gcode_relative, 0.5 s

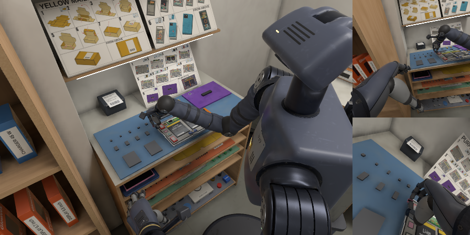R 541 -308 43, 0 0 -100, 73 -68 0, 1, tips 17 34 106, 19 56 108, 6 45 63, -10 42 57, -22 41 51. L 391 145 145, -4 -56 -83, -84 46 -27, 96, tips 15 12 123, 21 -106 124, 4 -106 125, -13 -107 122, -28 -104 102. Camera 219 468 817, 20 -73 -66, -97 -23 -4

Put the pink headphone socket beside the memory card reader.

T1 G91 G1 X-51.4 Y2.5 Z-9.0 A-0.1 B0.1 C-0.8 S0.0
